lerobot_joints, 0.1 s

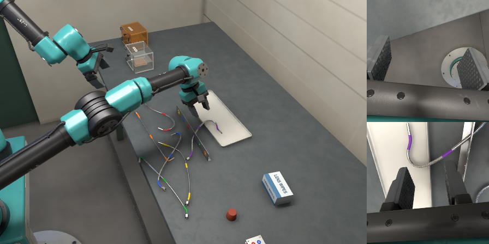R joints -19 71 29 137 -76 103, 837 20 99, 32 -30 -90, -93 -26 -25, 44. L joints -14 7 138 -69 26 -134, 499 217 194, 48 0 -88, -36 -91 -20, 94. Camera 429 -876 953, 26 68 -69, 95 -32 4
{"right_j1.pos": -19.1, "right_j2.pos": 71.4, "right_j3.pos": 29.4, "right_j4.pos": 137.2, "right_j5.pos": -75.6, "right_j6.pos": 102.6, "right_grip.pos": 47, "left_j1.pos": -14.2, "left_j2.pos": 6.6, "left_j3.pos": 138.2, "left_j4.pos": -68.8, "left_j5.pos": 26.0, "left_j6.pos": -134.2, "left_grip.pos": 100}

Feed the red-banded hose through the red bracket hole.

{"right_j1.pos": -19.4, "right_j2.pos": 72.6, "right_j3.pos": 27.1, "right_j4.pos": 141.1, "right_j5.pos": -85.0, "right_j6.pos": 113.2, "right_grip.pos": 47, "left_j1.pos": -14.1, "left_j2.pos": 6.6, "left_j3.pos": 138.2, "left_j4.pos": -68.8, "left_j5.pos": 26.0, "left_j6.pos": -134.2, "left_grip.pos": 100}
